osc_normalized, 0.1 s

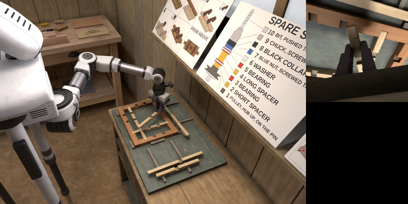R 744 118 880, 2 -4 -100, 42 -91 5, 16. Base. Camera 271 -795 1770, 33 70 -63, 90 -43 0

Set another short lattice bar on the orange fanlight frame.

[-0.090, 0.129, -0.007, -0.005, 0.004, -0.169, 1.00, 0.000, 0.000, 0.000]
